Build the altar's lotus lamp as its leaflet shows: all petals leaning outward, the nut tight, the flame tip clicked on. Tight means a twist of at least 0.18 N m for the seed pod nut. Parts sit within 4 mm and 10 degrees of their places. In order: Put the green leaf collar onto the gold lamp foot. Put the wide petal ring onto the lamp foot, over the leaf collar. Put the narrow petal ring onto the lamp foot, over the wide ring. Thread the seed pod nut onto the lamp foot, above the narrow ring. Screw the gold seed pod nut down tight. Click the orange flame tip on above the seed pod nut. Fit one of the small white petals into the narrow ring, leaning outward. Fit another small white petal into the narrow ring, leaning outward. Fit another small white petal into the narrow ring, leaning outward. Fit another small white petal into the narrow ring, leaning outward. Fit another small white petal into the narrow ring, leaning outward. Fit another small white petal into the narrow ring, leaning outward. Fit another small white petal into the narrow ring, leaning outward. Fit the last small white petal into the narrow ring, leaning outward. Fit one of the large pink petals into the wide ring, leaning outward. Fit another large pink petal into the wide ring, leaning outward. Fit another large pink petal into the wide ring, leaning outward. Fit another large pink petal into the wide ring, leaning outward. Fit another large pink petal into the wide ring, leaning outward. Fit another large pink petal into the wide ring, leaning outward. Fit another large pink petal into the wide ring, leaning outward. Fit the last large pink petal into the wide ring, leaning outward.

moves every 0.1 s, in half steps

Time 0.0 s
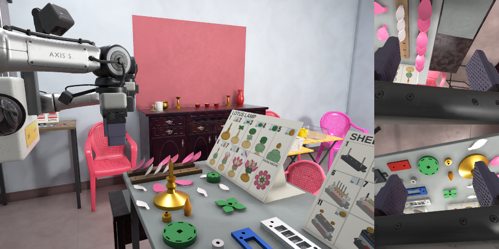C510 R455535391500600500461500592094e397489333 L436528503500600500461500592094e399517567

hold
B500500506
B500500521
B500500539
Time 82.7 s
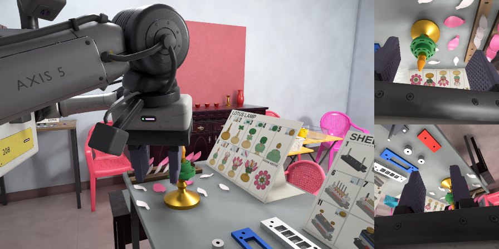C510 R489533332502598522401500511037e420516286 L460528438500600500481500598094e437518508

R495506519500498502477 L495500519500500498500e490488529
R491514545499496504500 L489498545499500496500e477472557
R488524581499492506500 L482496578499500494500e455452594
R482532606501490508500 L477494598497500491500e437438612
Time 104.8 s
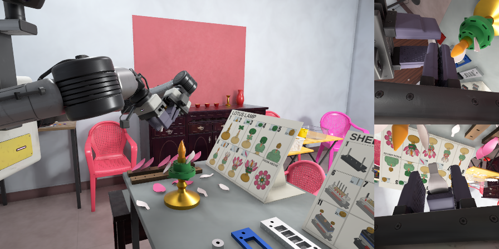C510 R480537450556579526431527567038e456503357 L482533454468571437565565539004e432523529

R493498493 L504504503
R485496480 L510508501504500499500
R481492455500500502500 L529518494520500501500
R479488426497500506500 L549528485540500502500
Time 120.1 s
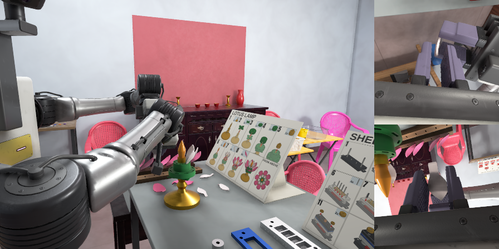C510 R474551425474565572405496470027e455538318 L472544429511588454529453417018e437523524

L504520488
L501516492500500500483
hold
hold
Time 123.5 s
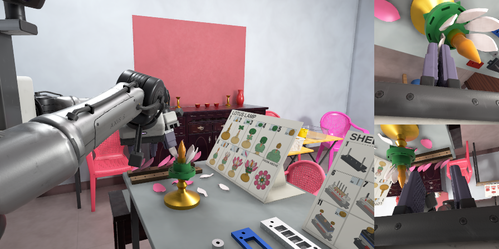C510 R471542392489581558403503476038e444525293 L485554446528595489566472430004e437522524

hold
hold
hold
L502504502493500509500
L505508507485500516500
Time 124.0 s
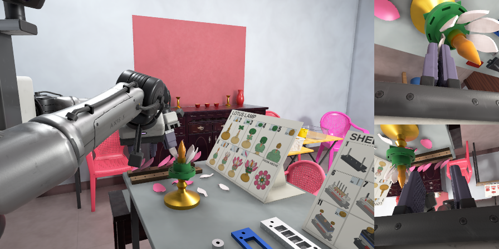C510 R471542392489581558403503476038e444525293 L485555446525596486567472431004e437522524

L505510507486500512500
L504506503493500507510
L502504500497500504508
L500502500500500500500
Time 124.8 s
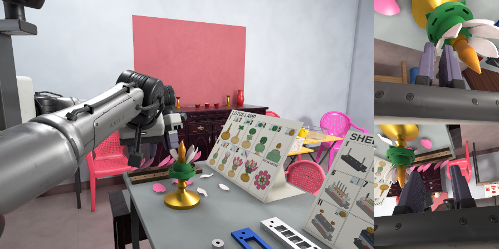C510 R471542392489581558403503476038e444525293 L486555447519596480569472433012e436524525

L497472518502502500500
Re500500498 L505474537504506503529e486480514
L521494564509512505500
L536520586513518506500
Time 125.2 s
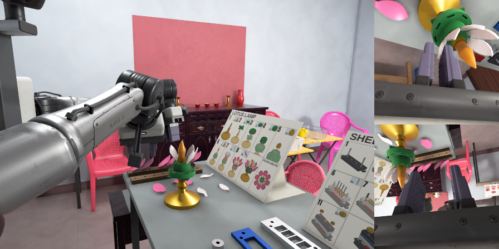C510 R471542392489581558403503476038e444525293 L488551455516597483566476428013e433521528

L549544590513518508500
L558560582513518508500
L568572571513518508500
L573580564511516506500
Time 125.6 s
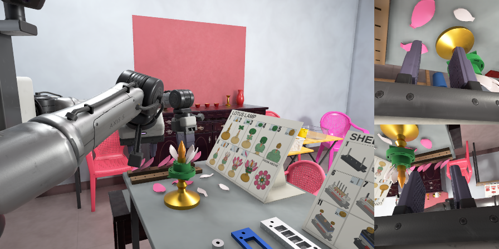C510 R471542392489581558403503476038e444525293 L500563473508599490556487418041e433526528

L574582560511516506500e531522468
L572582559511516506500e536518461
L569580555509516505500
L562578548509514505500
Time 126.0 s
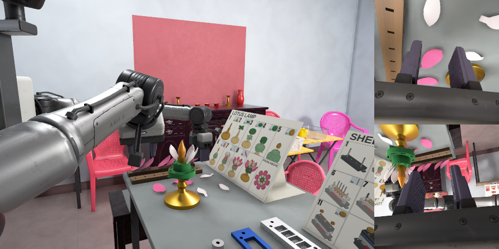C510 R471542392489581558403503476038e444525293 L515581486502600496546496411041e440531521

L544562533508510503500
L524540518
L509522507
L504508503502500500500
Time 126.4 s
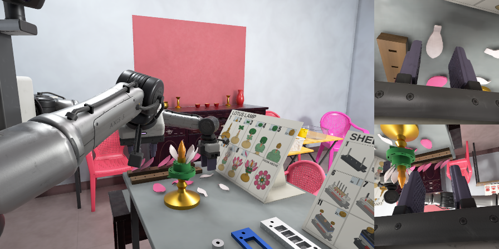C510 R471542392489581557403503476038e444525293 L521590491500600499542499409041e444535515

hold
hold
L498506498500498500500
L498516500500496500500
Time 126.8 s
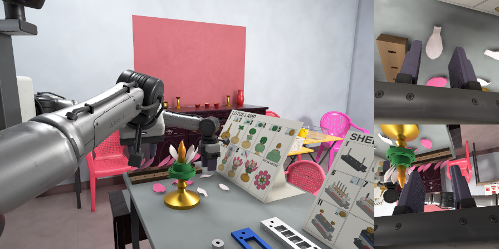C510 R471542392489581557403503476038e444525293 L522591491500600500542500409041e444535514

L498524500500496500500
L498530500500494500500
L498528498
L498524500
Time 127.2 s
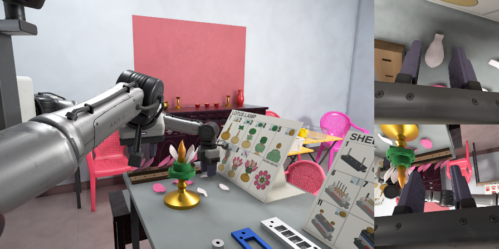C510 R471542392489581557403503476038e444525293 L521597491499600500546500411041e444538514

L500518500
L500512500
hold
hold
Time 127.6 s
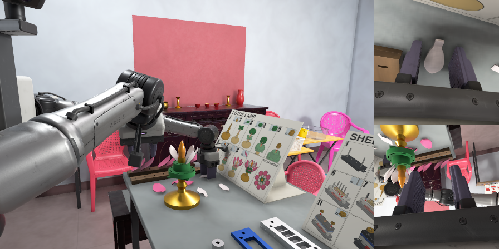C510 R471542392489581558403503476038e444525293 L521599491501600500546500411041e444539514

hold
L500502500
L500502500498500502460
hold
L500500500500500502500
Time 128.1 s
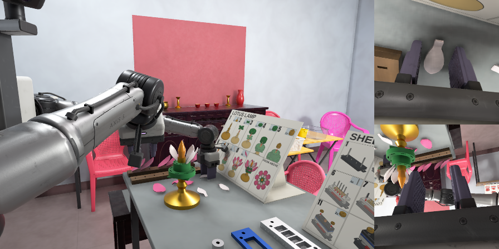C510 R471542392489581558403503476038e444525293 L521599491501600500546500411038e443540514

hold
hold
R500500500
R499502504500498498479 L500498500
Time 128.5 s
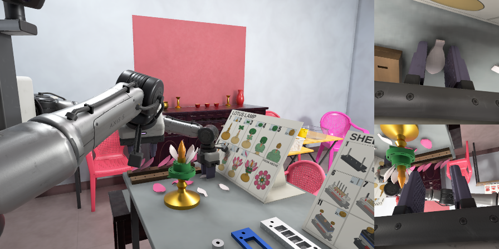C510 R471542392489581558403504476038e444525293 L521599491501600500546500411027e444539514

R495510519501496490500 L498488500
R488520543505494479500 L494474497497500504500
R479536574510488463500e516514527 L476458486493494509500
R471548599511484451500 L450448472485486516500
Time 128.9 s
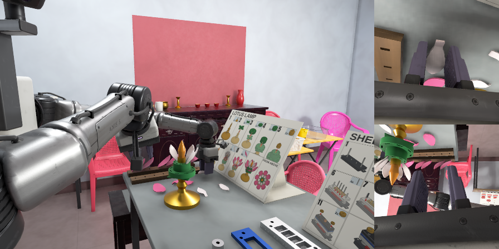C510 R468548403502579561408525470026e447527296 L518592489496600496549499413027e443537515

R465552610510484445500 L418452455476480527500e474484539
R465552614511484443500 L396458442470474536500e465492543
R465552612507484440500 L385460434469472542500e461502543
R467552610503486440500 L383460434469472546500e462510539
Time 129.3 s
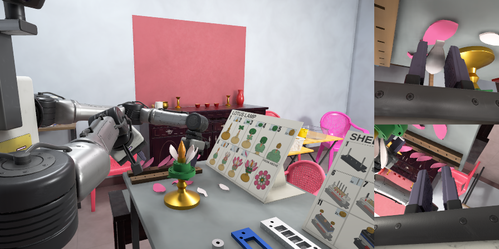C510 R461560428526570567431562462017e454533313 L495583476474593473565496424027e436536524

R473546609500488443500 L383458434470474548500e464506535
R481538602499492451500 L384458436474476551500
R496522578499496467500 L388466437477478547500
R509510548498498484500 L400476438480482541500
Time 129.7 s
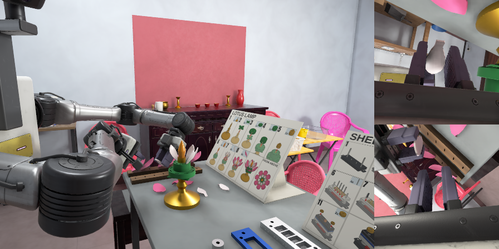C510 R458566447542560568455579459017e457541335 L471575463452573451577508437027e428538532

R511504520499500494500 L427492449486488528500
R505500505 L457506465494494515500
L480508483497498508500
hold
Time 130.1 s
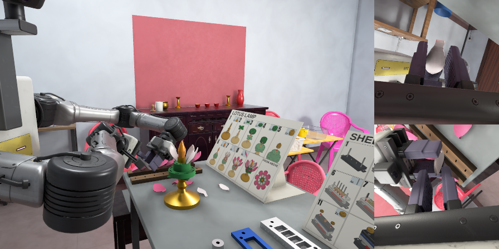C510 R459567449543559568456580459017e458541338 L463576456447565446578513439027e425541533

hold
L500500500
hold
R502504502
R507508509500502502500
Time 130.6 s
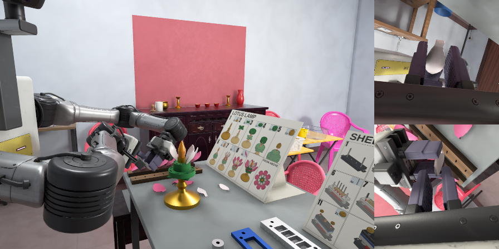C510 R459567449543559568456579459017e458541338 L463576456447565446578513439027e425541533

R510512516499502504500
R511516518
R510514516500500502500
R507510509500500502483
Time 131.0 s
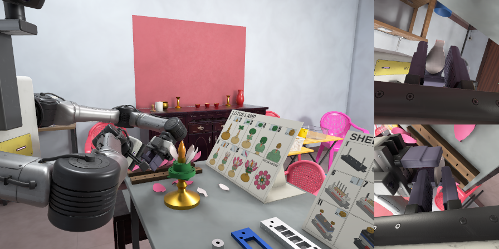C510 R461570453542561568453578459017e457543341 L463576456447565446578513439027e425541533

R503504505500500500500
hold
hold
hold
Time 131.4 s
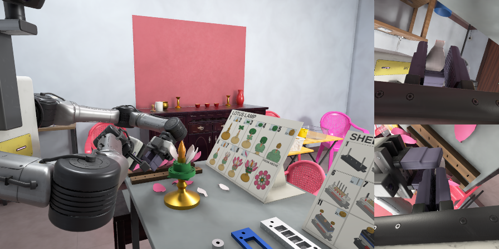C510 R462570453542560568454578459004e457543341 L463576456447565446578513439027e425541533

hold
L500500500500500500511
hold
hold
hold
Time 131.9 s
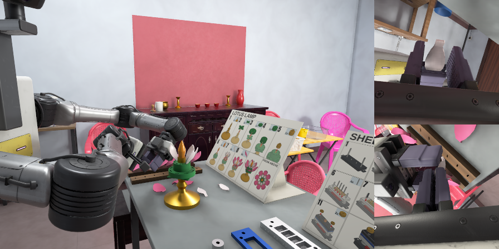C510 R462570453542560568454578459003e457543341 L463576456447565446578513439038e425541533

L502500502
R498502498 L507498509
R495502493501502504500 L520498517504498499500
R500498486504514517500 L547504521516490498500e518484489
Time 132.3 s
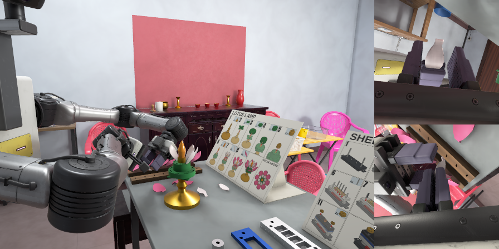C510 R461571452542561568452578459003e457543341 L465575458447566446579514440038e425540533

R507490479507526531500 L576510522529480498503e536476475
R518482476513542548500 L605516516543468496500
R524476473515554561500 L624524509556456492500
R527472472514560565500 L631526504558450489500
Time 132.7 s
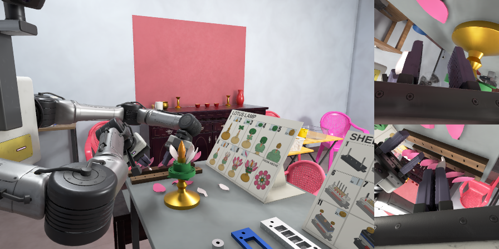C510 R464567447539569561420558485003e456547339 L486579462460582458590526466038e435536525

R525472471513562563500 L631526504557446486503e566472425
R524472473511566558500 L633526506553442482500e563476418
R526474474509568558500 L634526508550442477500e560480410
R526474474510570556500 L626528507544444476500e551488406
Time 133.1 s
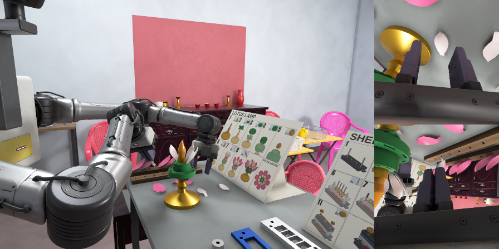C510 R470561441531581550407516533003e456549340 L514585463483597482597520515041e449531507

R527472472508574552500 L613528503538448475500e543498405
R537468467505576549500 L579526502525464482500
R550466463503576547500 L542524502514480488500
R565460459502578543500 L518516503
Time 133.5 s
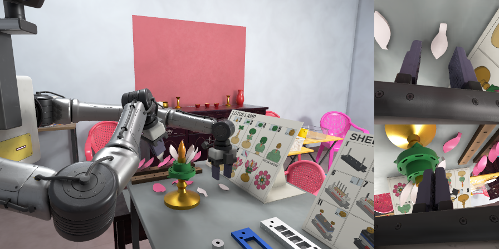C510 R478554434524589538440483578003e456548343 L532590464498600499590502544041e456532491

R573460458500578540500 L506506501503498496500
R566476467499566532500
R550494479499550522500
R527510492499528510500 L498502500
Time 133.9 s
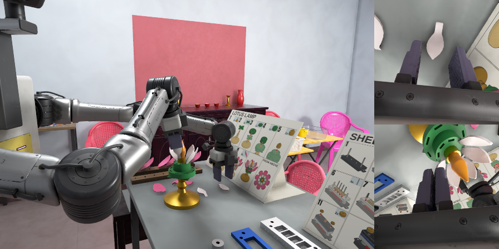C510 R492549427517595528490474596003e457543347 L533591464500600500590500544041e456532490

R510518503
R501514504500502500500
hold
hold
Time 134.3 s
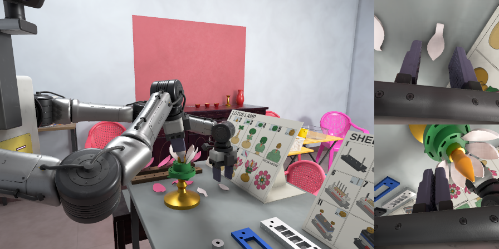C510 R493551427517595527495474596003e457544347 L532591464500600500590500544041e456532490

R498506500500498500500 L500506500
R496512499 L500516502500498500500
R498512500 L500524502
R500510500 L500528502
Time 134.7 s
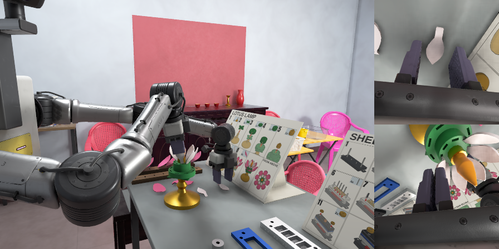C510 R493553427516595527494474596003e457545347 L532594464500600500589500545041e456534490

R498506502 L500528500
R494504501 L500524500
R496506499499500506500 L500518500
R502506498499500510500 L500510500
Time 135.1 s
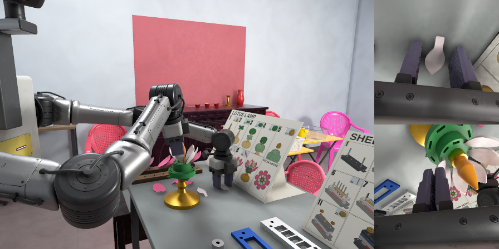C510 R492554427516595527495474596003e457546347 L533599464500600500589500545041e456537489

R502504500 L500506500
R500502500499500504500
hold
hold
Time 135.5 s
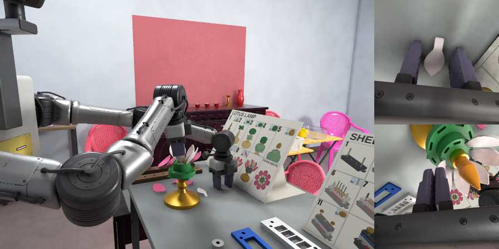C510 R493555427512596526496474596003e457546348 L533600464500600500589500545041e456537488

R504504501500500512500
R508508501501500522500
R506508501499500518500
R504506499499500508510 L498502500500500500460
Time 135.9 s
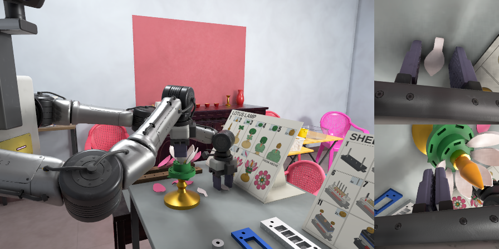C510 R494556427501597526499474597003e457545351 L533600464500600500589500545041e456537488

R502504498500500502509
hold
R500502500
Re503494496
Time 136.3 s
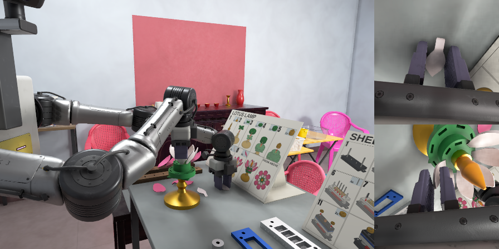C510 R494557427500597526499474597012e457545351 L533600464500600500589500545028e456537489

hold
R500496498 L500498500
R501488496 L500488500
R499476492500498500500e506474487 L499470496498500500500
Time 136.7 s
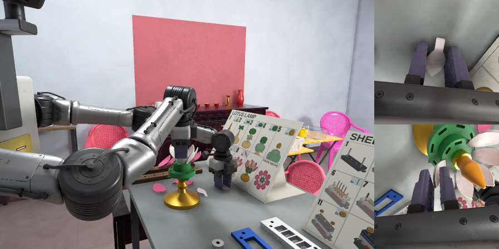C510 R494556427500597526499474597012e457544350 L532599464500600500589500545027e456537489

R503454480500488500500e512448475 L495442481493498495500e492464529
R505436464498476500505e511428467 L489418464486496488500e488452551
R510420445498454500500e509410455 L480404444478492483500
R513414429498432502500 L472398429473492478500
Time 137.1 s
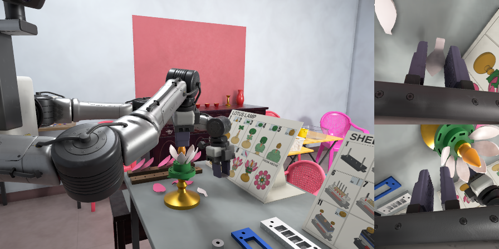C510 R495543420496597525480475595018e459529343 L530583457509599491588497548027e453528498

R511414425500426502500 L470396419469492477500
R506426436502430502500e490394458 L470396419467492477500
R495452465502450500500e489402464 L468392420467490477500
R492476487502476500500e494454487 L466396420467490477500
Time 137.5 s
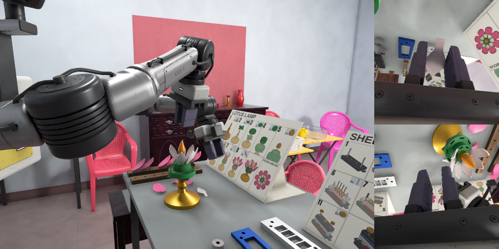C510 R497527406484597520438474574017e458510336 L523560440527591470583493555027e449521507

R491496503502490502500 L449410424465492477500
L430428431461492474500
L411444436456492471500
L398456436454492473500
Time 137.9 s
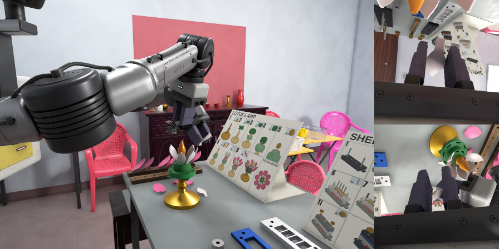C510 R495526407482596520435473571017e458509336 L509543424547572449578494563027e443520516

L402466437457494475500
Re500502500 L420474439463496478500e490532511
L457490451474496484500e502530498
L487502466487498492500
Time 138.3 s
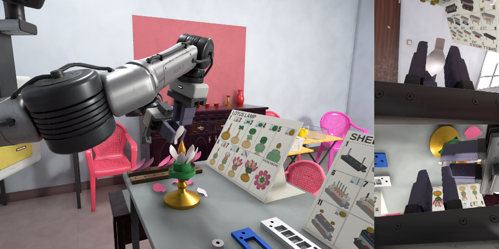C510 R495527407482596520435473571017e458510336 L492538412559549436574499567027e441527519

L501504482494500497500
hold
hold
hold
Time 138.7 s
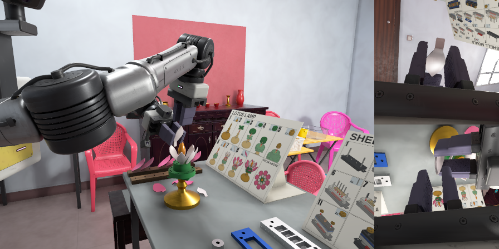C510 R495526407482596520435473571017e458510336 L492538410560546434574500567027e442528518

R498506502
R495514503
R495522505500498500500
R493526505
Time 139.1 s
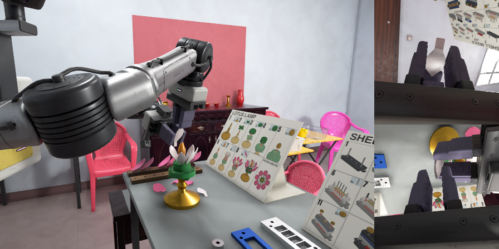C510 R495529407482596520435473571017e458512335 L493539410560546434574500567027e442528518

R493522505
R497516504500500500483
R500508502
hold
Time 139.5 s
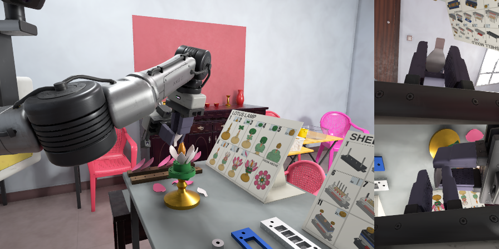C510 R494533408482596520434473571017e458514335 L493539410560546435574500567027e442528518

hold
hold
hold
hold
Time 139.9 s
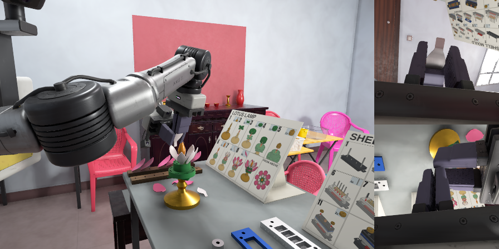C510 R494533408482596520434473571004e458514335 L492538410560546435574500567027e442528518

hold
L500500498500500500511
hold
hold
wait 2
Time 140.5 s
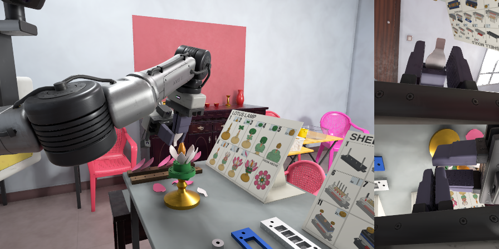C510 R494533408482596520434473571003e458514335 L492538410560546434574500567038e442528518

hold
L500500502
L494502511
L488504525497498504497
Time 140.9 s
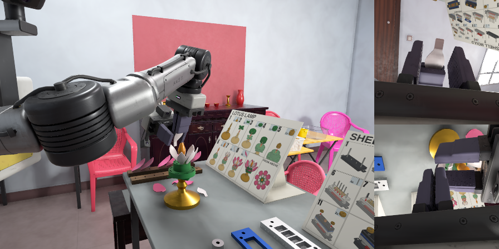C510 R494533408482596520434473571003e458514335 L492539411560546434574500567038e441528519

L494498556494492515500
L503490585488486528500
L514480607482478540500
L525474619481472548500
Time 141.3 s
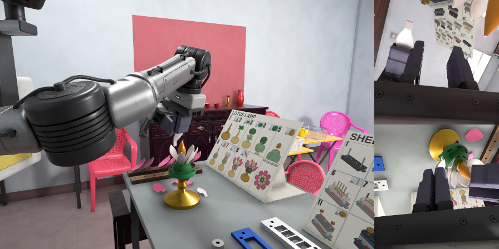C510 R494533408482596520434473571003e458514335 L493536431557553437561524575035e431527529

R502502498 L530470624480470550500e444474550
R505502497498506500500e500496498 L528472620480468550500e450476539
R499506508494526497500e498492498 L527486603480464550500e468484527
R492512523491548493500 L526506583480458554500
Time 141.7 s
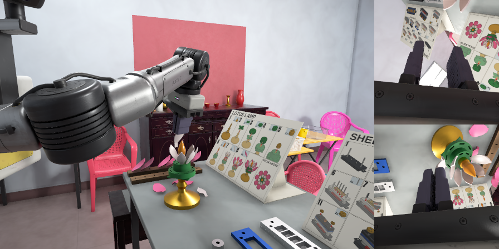C510 R494534410486597519444476580003e458513334 L499532455550564442526553581035e421522538

R484514538487570490500 L523536546479452558500
R478516549490586488500 L520564513479446561500
R476520553492592485500 L519582495480440564500
R474524551496594483500 L518584491483436562500
